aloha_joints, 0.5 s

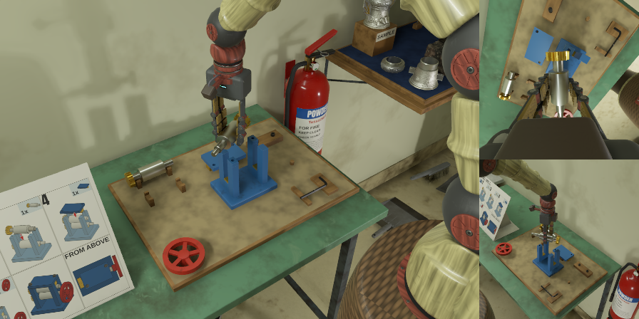R joints 3 18 28 89 0 45 67, 621 -30 201, 0 0 -100, -94 -33 0, 38. Torso joints 295. Base. Camera -43 548 880, 56 -51 -65, -69 -73 -2
[0.055, 0.321, 0.484, 1.547, 0.006, 0.782, 1.172, 0.29, 0.295, 0.000, 0.000, 0.000]

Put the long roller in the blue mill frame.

[0.104, 0.299, 0.511, 1.590, -0.003, 0.738, 1.630, 0.00, 0.295, 0.000, 0.000, 0.000]
